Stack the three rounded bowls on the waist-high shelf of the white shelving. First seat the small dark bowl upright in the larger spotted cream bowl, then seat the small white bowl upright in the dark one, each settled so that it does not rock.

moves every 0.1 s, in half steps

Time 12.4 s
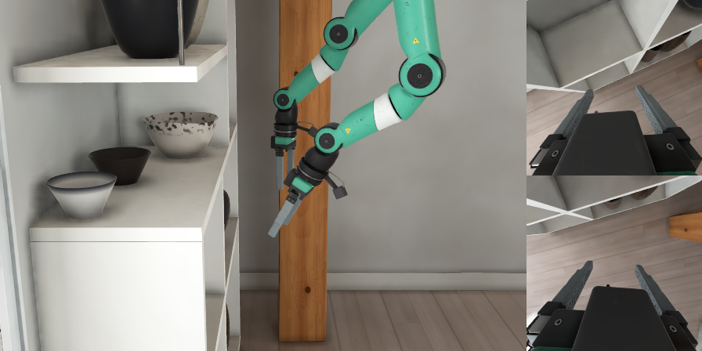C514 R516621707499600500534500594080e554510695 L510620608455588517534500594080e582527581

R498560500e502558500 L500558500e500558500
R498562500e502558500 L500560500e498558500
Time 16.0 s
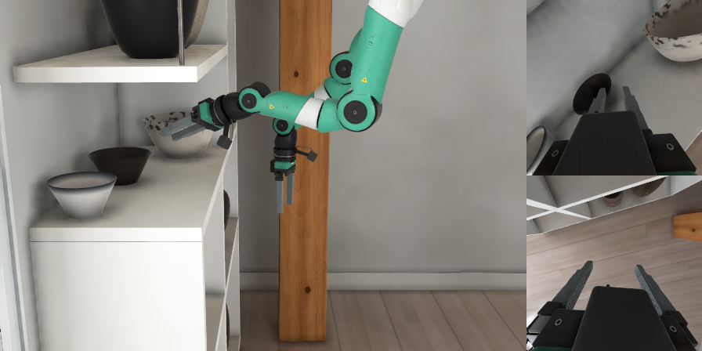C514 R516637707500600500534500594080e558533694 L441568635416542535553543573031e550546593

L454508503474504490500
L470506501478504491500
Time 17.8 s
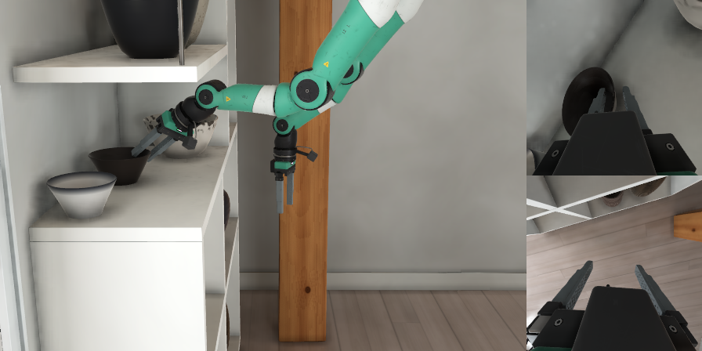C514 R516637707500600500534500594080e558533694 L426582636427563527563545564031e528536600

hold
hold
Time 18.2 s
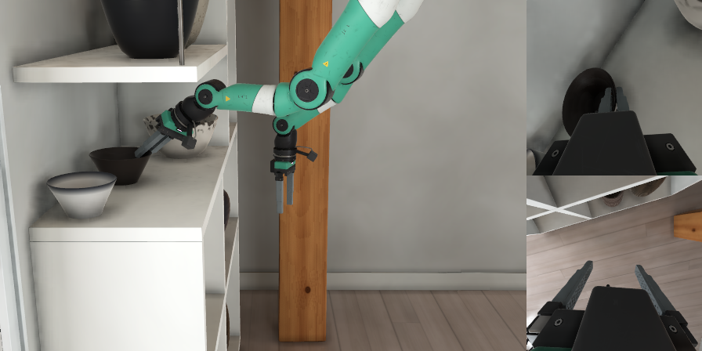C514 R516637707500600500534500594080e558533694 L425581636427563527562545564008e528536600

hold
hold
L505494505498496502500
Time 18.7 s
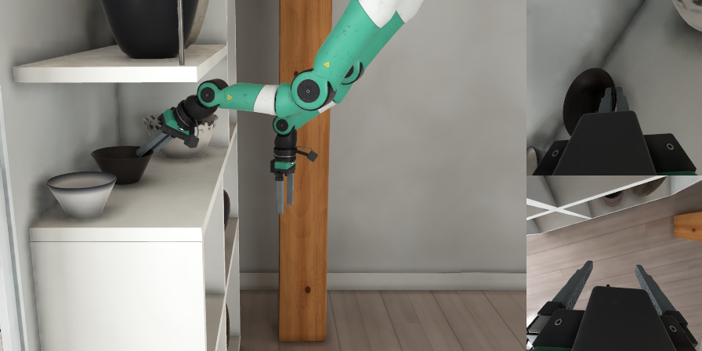C514 R516637707500600500534500594080e558533694 L426580637426562525560547564007e529536600

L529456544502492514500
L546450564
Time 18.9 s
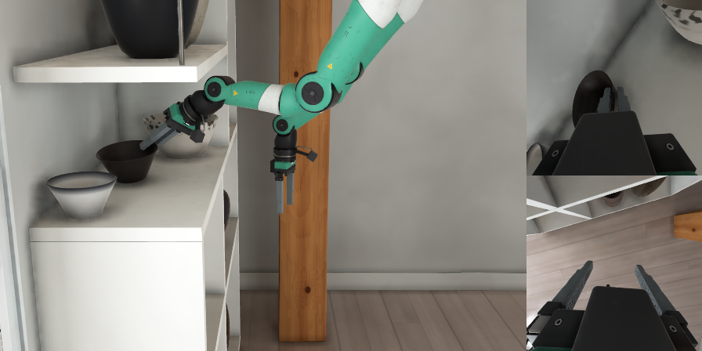C514 R516637707500600500534500594080e558533694 L429576641423559524557549566011e532538602

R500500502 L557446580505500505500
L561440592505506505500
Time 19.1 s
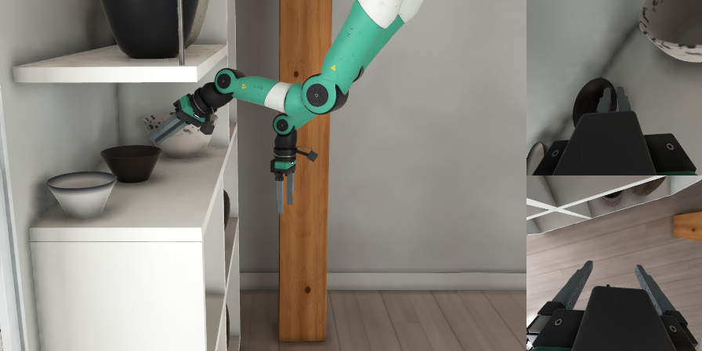C514 R516637707500600500534500594080e558533694 L434572647422557524556549567008e535539603

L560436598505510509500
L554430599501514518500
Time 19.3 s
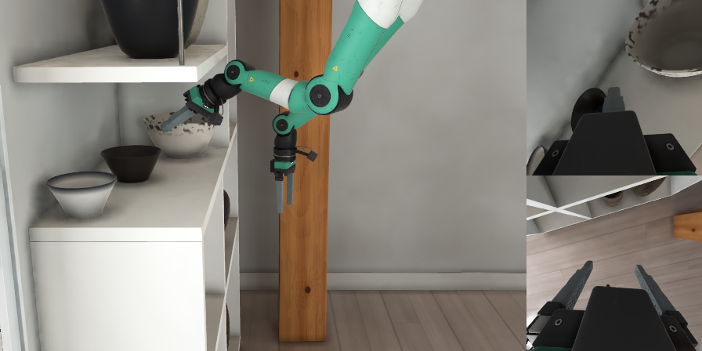C514 R516637707500600500534500594080e558533694 L439566656421555527557549566000e538540605

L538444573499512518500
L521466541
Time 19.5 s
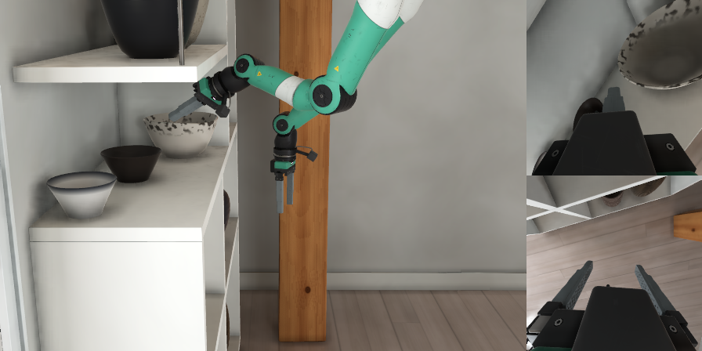C514 R516637707500600500534500594080e558533694 L442561662419550530556553563000e540540607

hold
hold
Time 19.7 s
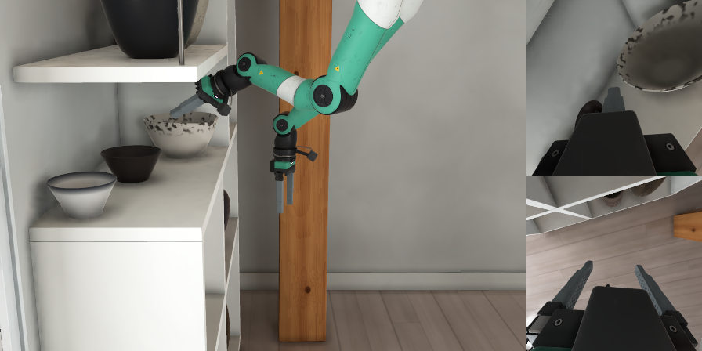C514 R516637707500600500534500594080e558533694 L443560663419550530556554563000e540540608

hold
L497508480498500502511
L496518458498500502527
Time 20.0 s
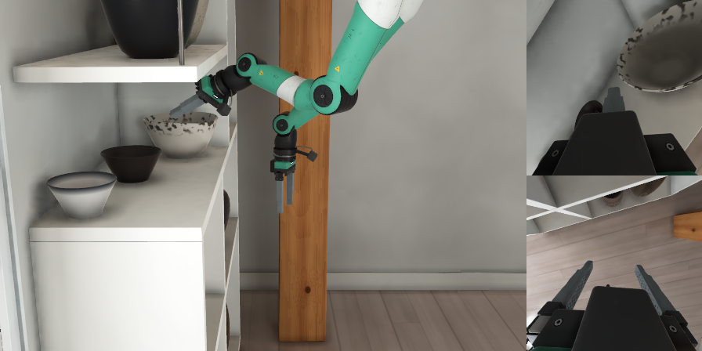C514 R516637707500600500534500594080e558533694 L442560662418549530556554563000e540540607

L492528432498498498500
L492532420499498494527
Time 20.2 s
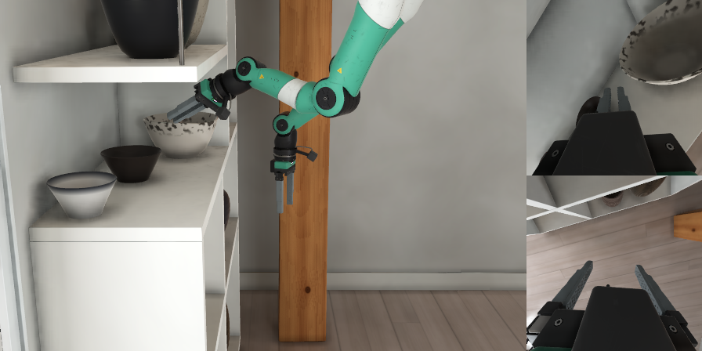C514 R516637707500600500534500594080e558533694 L442562659418549530556555562012e542541605

L490532421500496490500
L493532426502496490500
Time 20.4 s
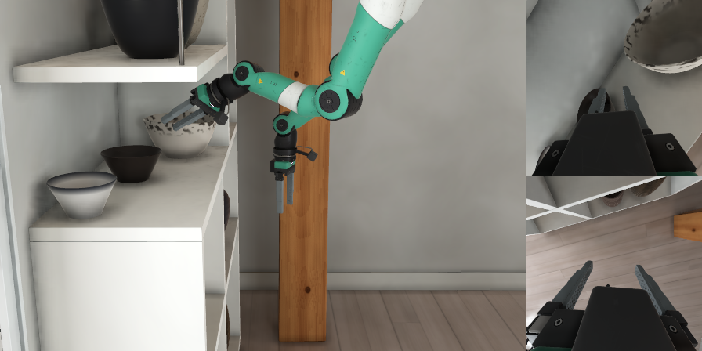C514 R516637707500600500534500594080e558533694 L441565651419551529557553563032e543542602

L492526438504496489500
L495520452505498491500
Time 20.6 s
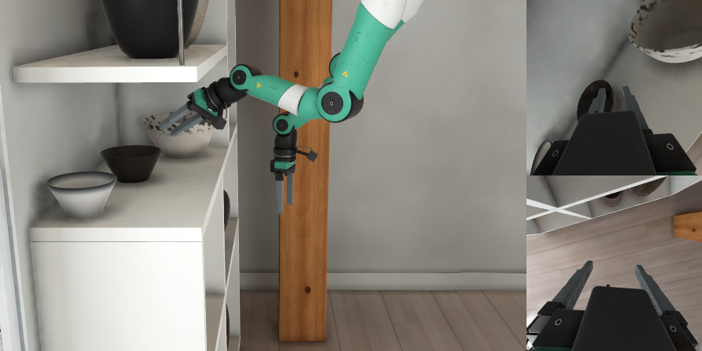C514 R516637707500600500534500594080e558533694 L440568645421554529558551564032e543543599

L497512470
hold
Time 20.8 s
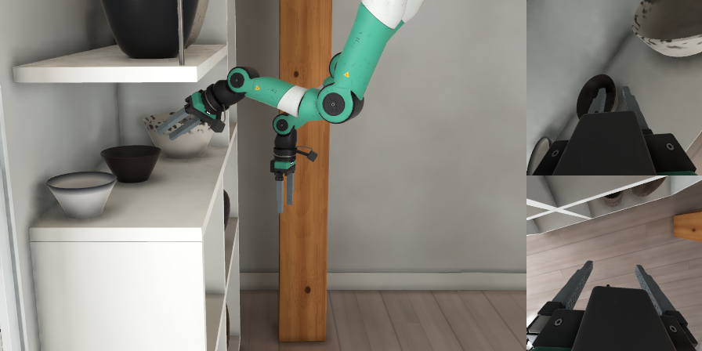C514 R516637707500600500534500594080e558533694 L440569642422555529558549565032e543543598

hold
hold
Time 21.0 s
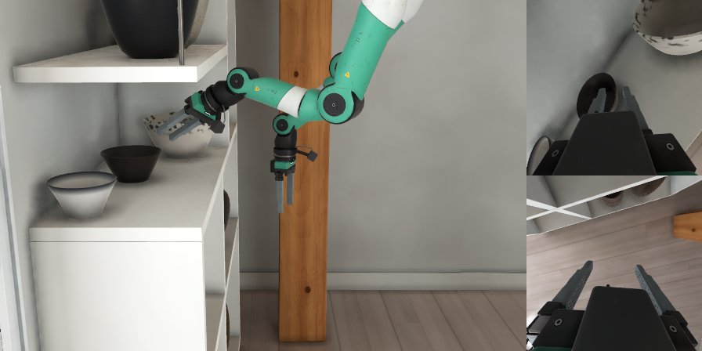C514 R516637707500600500534500594080e558533694 L440569641422555529559549565032e543543598

L484520500499500496500
L469538499496500490500
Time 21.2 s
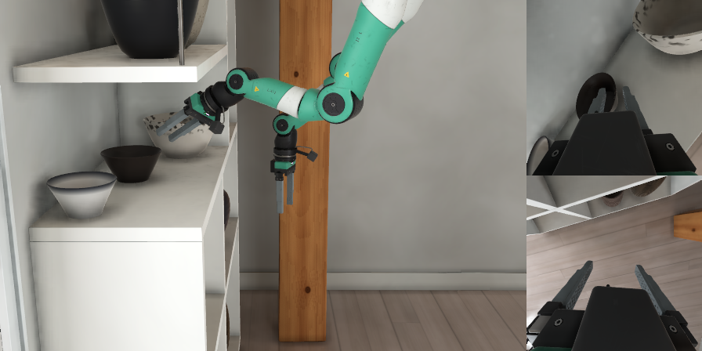C514 R516637707500600500534500594080e558533694 L439571641422556529559548565032e543543598

L457552499496500488500
L459552498496500486500
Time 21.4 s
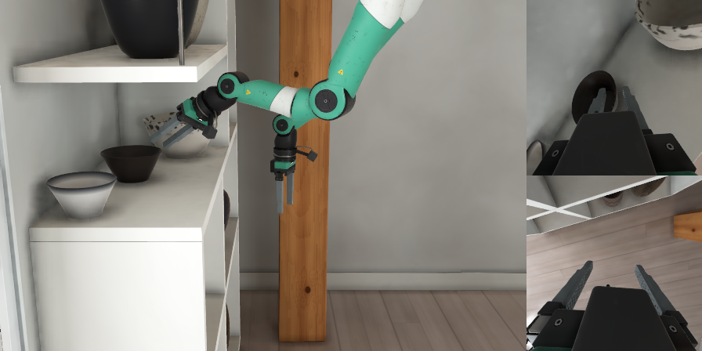C514 R516637707500600500534500594080e558533694 L435575641424559529561547564032e539541599

L467546499496500488500
L475536498496500490468
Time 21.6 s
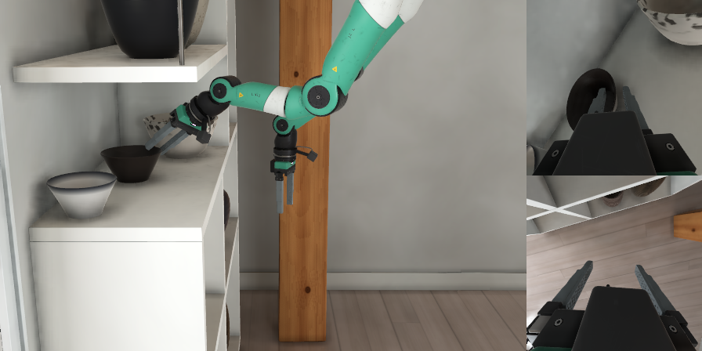C514 R516637707500600500534500594080e558533694 L432579641427562528562545564032e535540600

L484522498
L492512499
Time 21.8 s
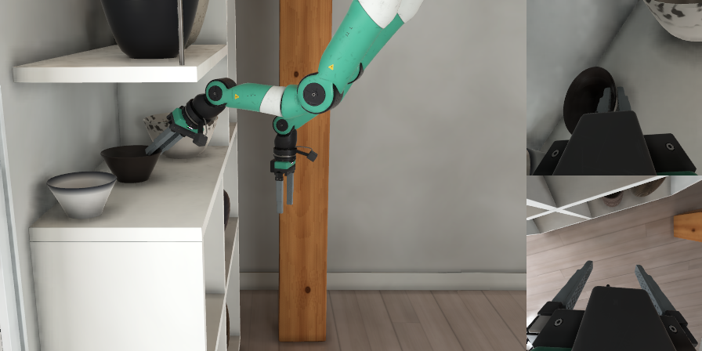C514 R516637707500600500534500594080e558533694 L431581641428563528563545563006e532538601

hold
hold
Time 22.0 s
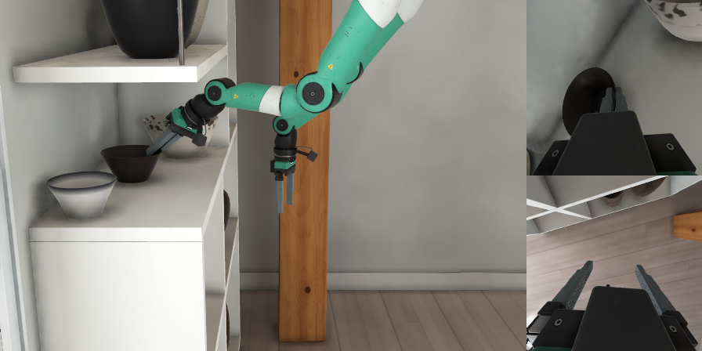C514 R516637707500600500534500594080e558533694 L431581641428563527563545563004e532538601

hold
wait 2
L503490508499496504500
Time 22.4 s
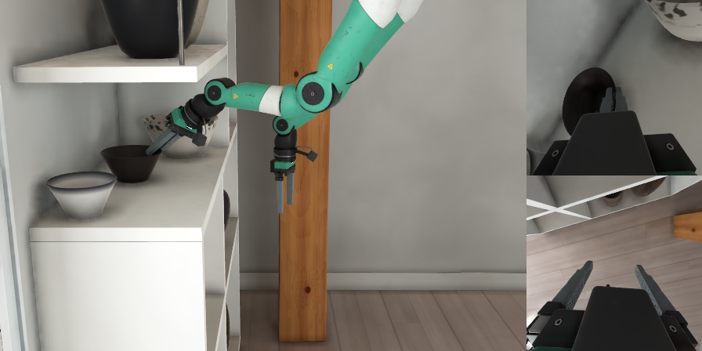C514 R516637707500600500534500594080e558533694 L431581641428564527563545563004e532538601

L509476517499494506500
L522458537501494508500
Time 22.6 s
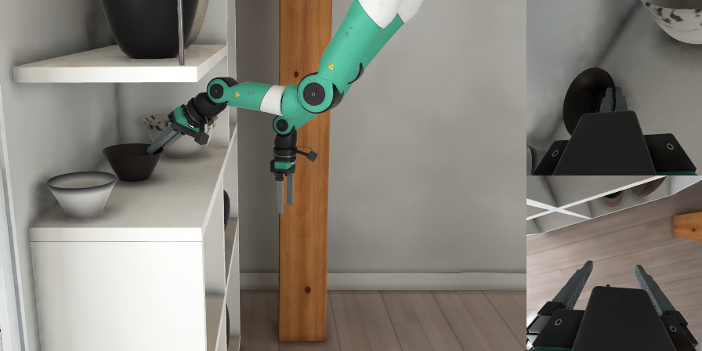C514 R516637707500600500534500594080e558533694 L431580642427563526562546564004e532538602

L531444554504498510500
L540432573504502512500
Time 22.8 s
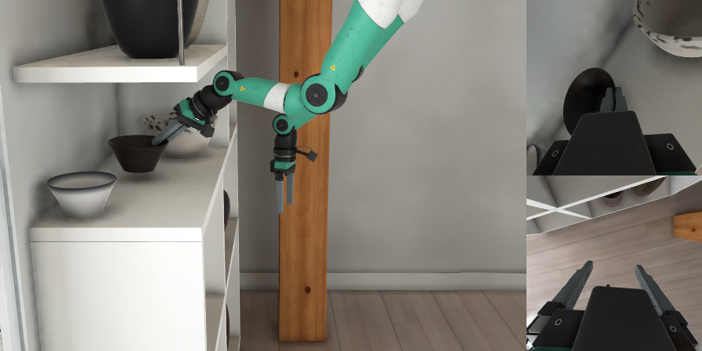C514 R516637707500600500534500594080e558533694 L435575647425561525559547566004e535539603

L548424588506506513500
L549416596503510520500
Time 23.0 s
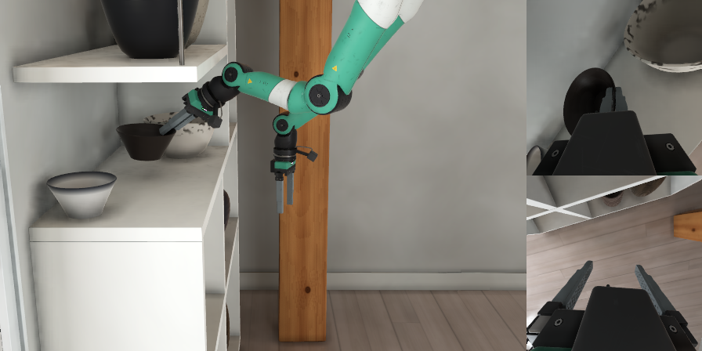C514 R516637707500600500534500594080e558533694 L439568654423557527559548565004e537539605

L547412596500514528500
L540418589495518535500
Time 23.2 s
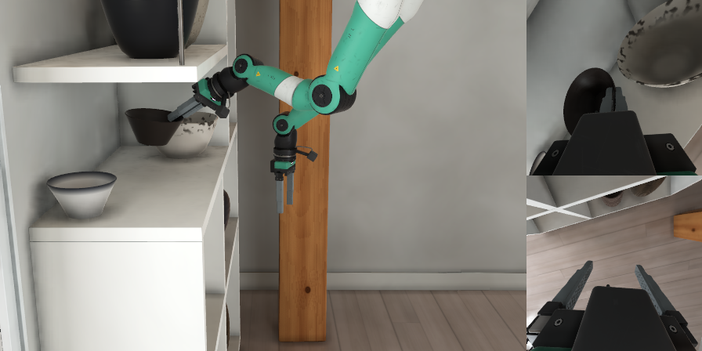C514 R516637707500600500534500594080e558533694 L443561662420551530557553563004e539540607

L535430580494522537500
L530446576493528533500
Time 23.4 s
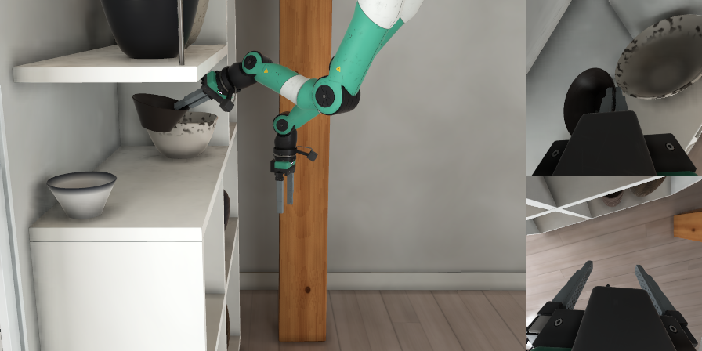C514 R516637707500600500534500594080e558533694 L446555669417543535555560558004e542540609

L530460576496534525500
L532476578496536515500
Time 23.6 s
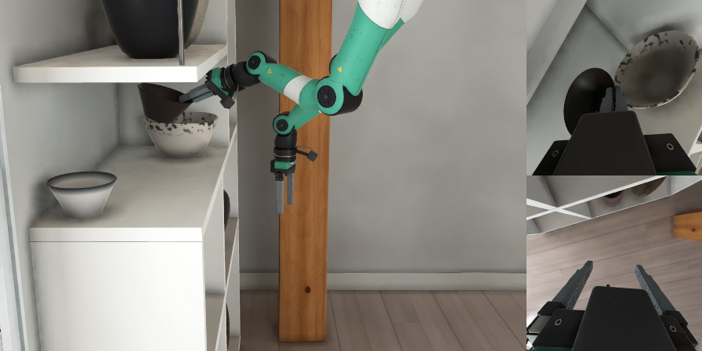C514 R516637707500600500534500594080e558533694 L448552675418538542556564552004e543541609

L532490574497536505500
L528500564498530498500
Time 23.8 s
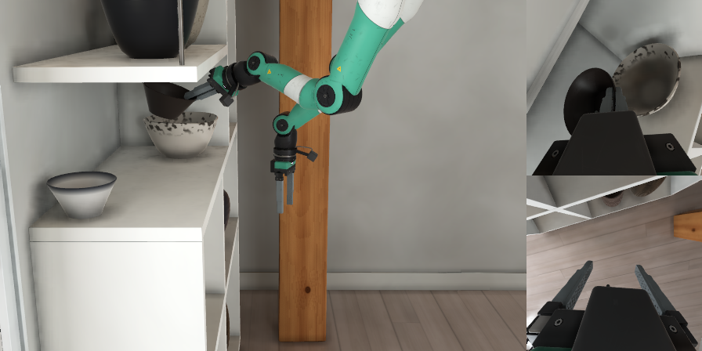C514 R516637707500600500534500594080e558533694 L451552682422538550561565545004e543540610

L522506551497524494500
L513506532
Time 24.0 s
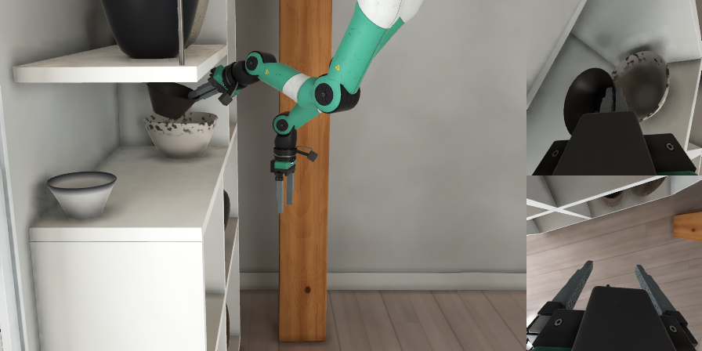C514 R516637707500600500534500594080e558533694 L453552686427539555565564541004e542540611

L506504515500508498500
hold
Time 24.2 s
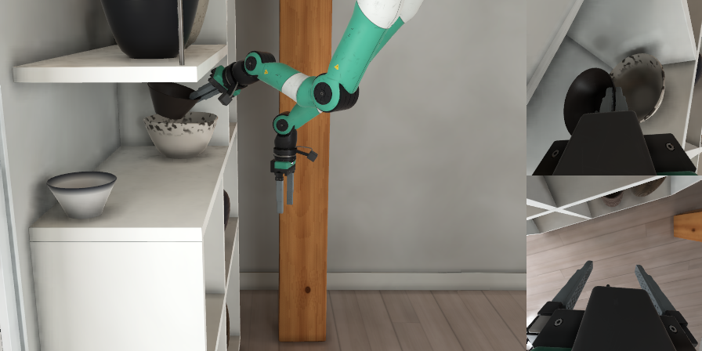C514 R516637707500600500534500594080e558533694 L453553687428540557566564539004e541539611

hold
hold
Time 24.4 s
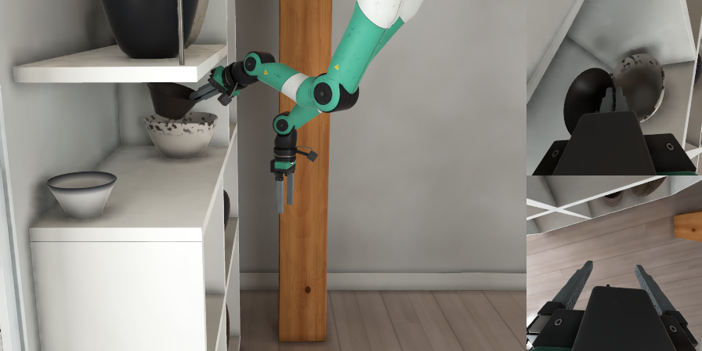C514 R516637707500600500534500594080e558533694 L453553687428540557566564539004e541539611

L500498500498500502500
hold
hold
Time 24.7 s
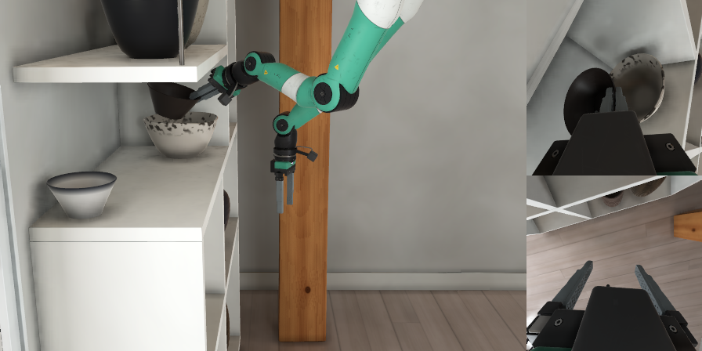C514 R516637707500600500534500594080e558533694 L453553687428540557566564539004e541539611

L502506510499502496500
L503516522498506488500
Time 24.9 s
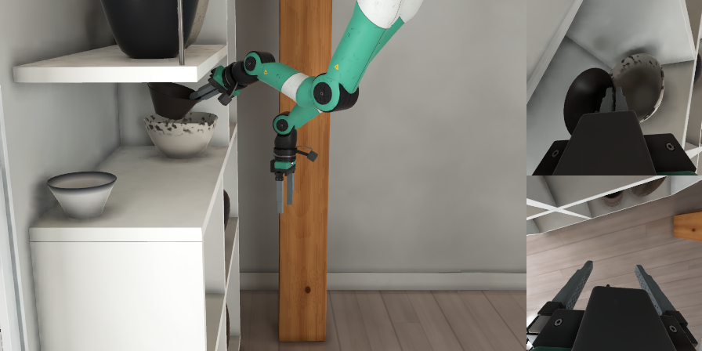C514 R516637707500600500534500594080e558533694 L453553687428540557567564539004e541539611

L507528531497506480500
L507538535494506475500
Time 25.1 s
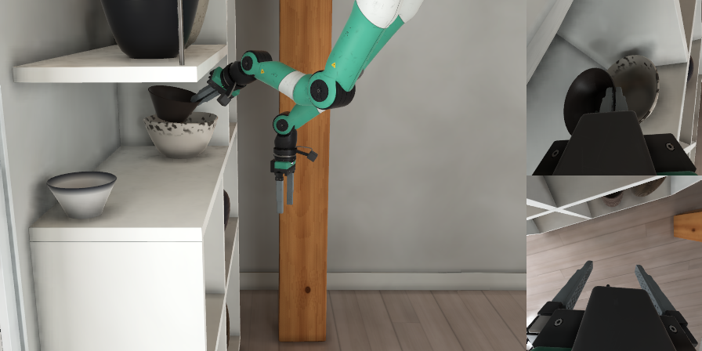C514 R516637707500600500534500594080e558533694 L454556691433546558572559536004e539538613

L506552540491500469500
L501564544489494467500
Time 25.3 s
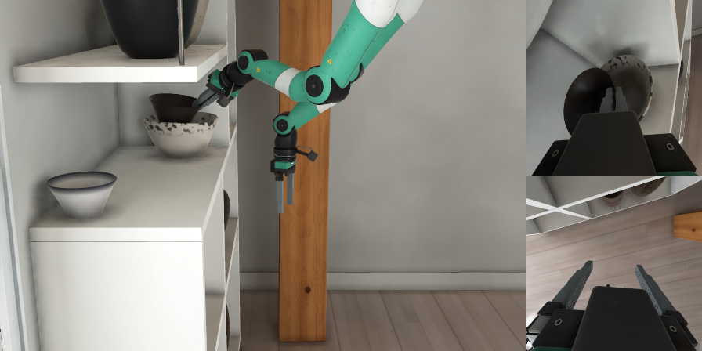C514 R516637707500600500534500594080e558533694 L454561694438554557578553535004e537536616

L495570545491486469500
L490568542496482472500
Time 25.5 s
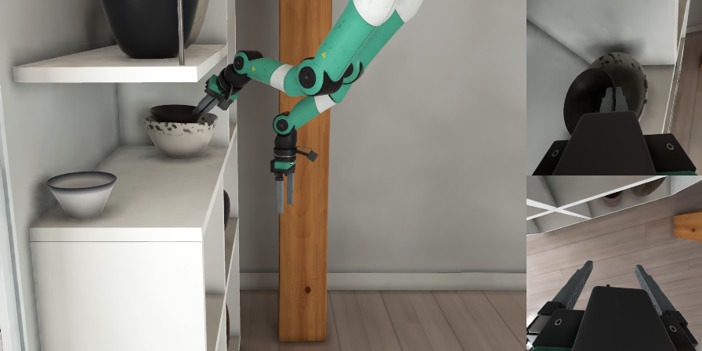C514 R516637707500600500534500594080e558533694 L454567698441561553581546537004e534532621

L491556534501480478500
L492542526505480481500
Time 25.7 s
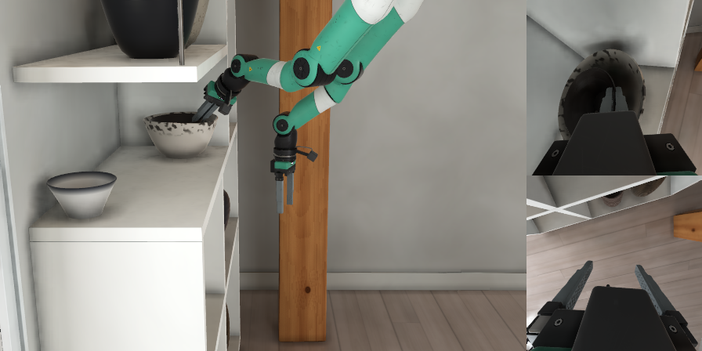C514 R516637707500600500534500594080e558533694 L453571700442564551581542540004e531527625

L495528519506482485500
L496520513506486489500
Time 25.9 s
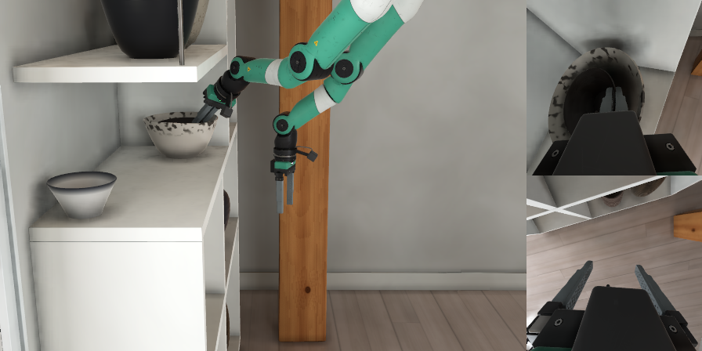C514 R516637707500600500534500594080e558533694 L453574703443566548581535547004e529524628

L497512509505490493500
L497508507503494495500
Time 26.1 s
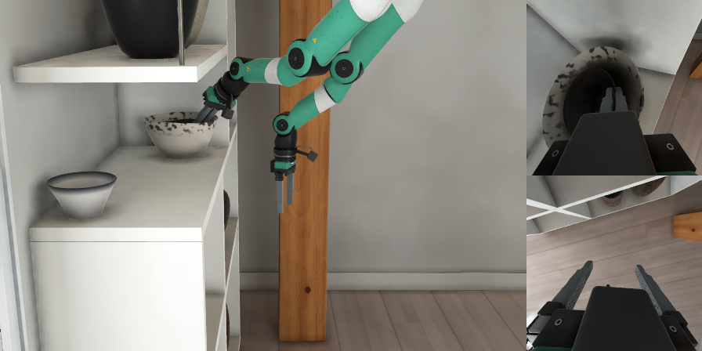C514 R516637707500600500534500594080e558533694 L453575703443567548580533550004e528522630

hold
L498502500502498498500
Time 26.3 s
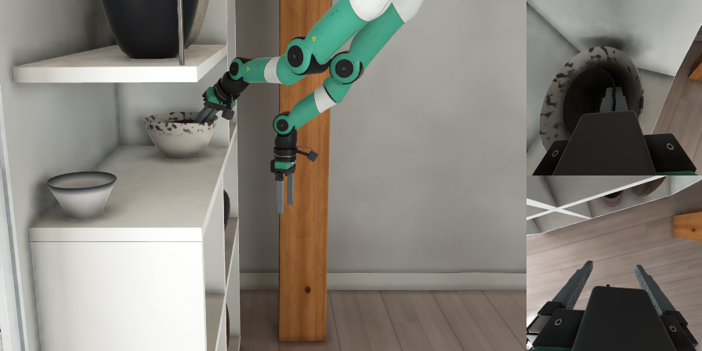C514 R516637707500600500534500594080e558533694 L452576704443567548580532550004e528521630

L498500498
hold
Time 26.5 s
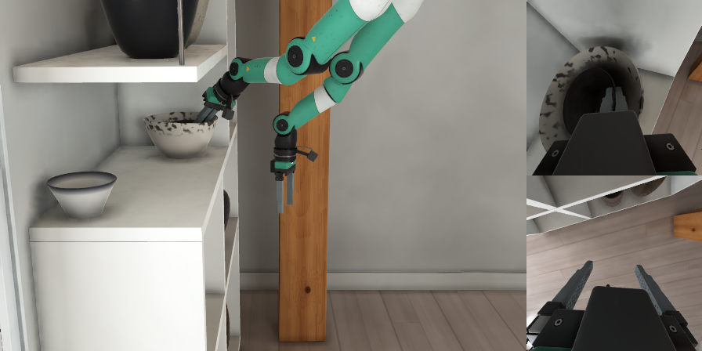C514 R516637707500600500534500594080e558533694 L452576704443567548580531551004e527521630

hold
L498502498500500500510
hold
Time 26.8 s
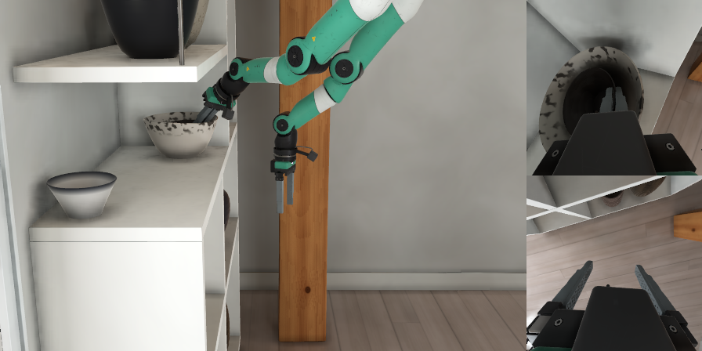C514 R516637707500600500534500594080e558533694 L452576704443567548580531551009e527521630

hold
L500500500
